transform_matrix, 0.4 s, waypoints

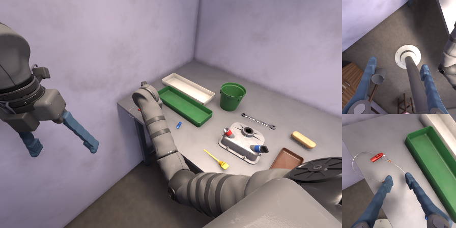R 676 -258 40, 49 -30 -82, -11 -95 28, 36. L 415 83 288, 0 0 -100, -41 -91 0, 124. Camera 92 -39 630, 62 -34 -70, -48 -88 0
right matrix: 0.867 -0.109 0.486 0.676 0.048 -0.953 -0.299 -0.258 0.496 0.283 -0.821 0.040; gripper: 0.036
left matrix: 0.913 -0.409 0.000 0.415 -0.409 -0.913 0.000 0.083 0.000 0.000 -1.000 0.288; gripper: 0.124

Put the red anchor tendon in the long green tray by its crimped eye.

right matrix: 0.869 -0.111 0.481 0.674 0.049 -0.950 -0.308 -0.256 0.492 0.291 -0.821 0.025
